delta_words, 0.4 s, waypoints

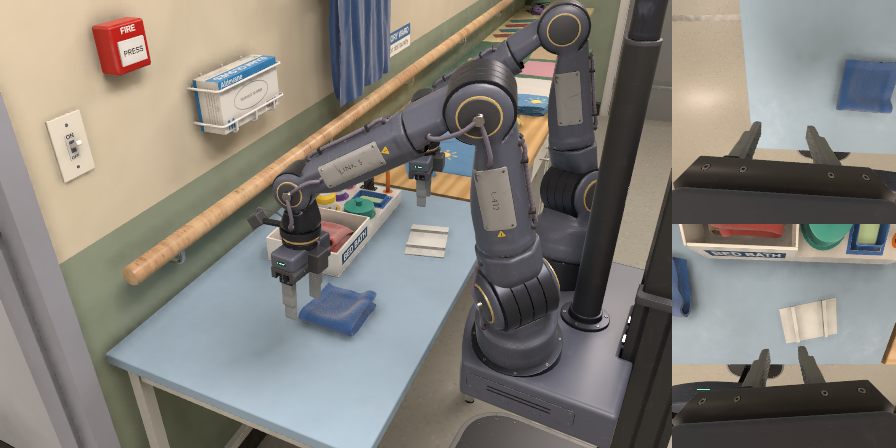R 180 656 1243, 2 100 4, 35 -5 94, 39. L -86 639 831, -3 100 -5, 53 6 85, 63. Base. Camera 830, -2 50 86, 100 4 0

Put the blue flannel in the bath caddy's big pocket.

R left 64 down 8 near 64 tipaway 1 cw 3 L left 5 up 17 near 90 tipaway 2 tipright 1 open 11 B500500500
